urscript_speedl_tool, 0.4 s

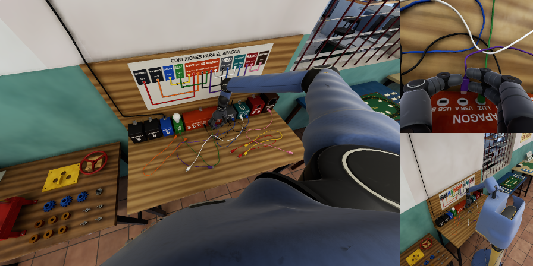R 128 847 661, -12 98 -15, -93 -16 -34, 6, tips 0 -18 158, 15 8 160, -15 14 160. Base. Head -20 54. Camera 884, 0 81 58, 100 0 0

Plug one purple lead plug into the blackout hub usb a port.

speedl(in_tool([-0.032, 0.000, -0.006, 0.07, 0.00, 0.03]), a=5)
rq_move(255)
set_thumb([0.000, 0.000, 0.000])
set_index([0.000, 0.000, 0.000])
set_middle([0.000, 0.000, 0.000])
set_base([0.000, 0.000, 0.000])
set_head([0.00, 0.00])
